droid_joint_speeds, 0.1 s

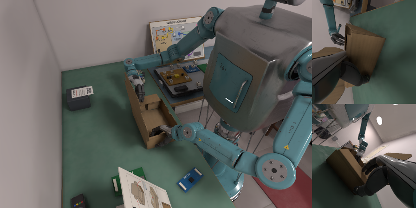R joints 24 34 -7 66 108 -90 -109, 444 -265 69, 20 57 -79, -9 82 57, 52, tips 15 13 125, 21 80 125, 4 80 125. L joints 49 29 -83 100 21 -35 -18, 457 6 21, 60 -2 -80, 3 100 0, 24, tips 15 -38 123, 21 -78 125, 4 -75 124. Torso joints 330. Base. Camera 662 466 728, -29 -68 -67, -92 39 1

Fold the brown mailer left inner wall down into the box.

[-0.01, 0.00, 0.00, 0.02, 0.00, 0.01, 0.01, 0.61, 0.000, 0.000, 0.000, 0.000, 0.000, 0.000, 0.000, 0.000, 0.000, -0.23, 0.01, 0.13, 0.04, -0.49, 0.05, 0.06, 0.97, -0.003, -0.017, -0.004, 0.000, 0.000, 0.000, 0.000, 0.000, 0.000, -0.001, 0.000, 0.000, 0.00]
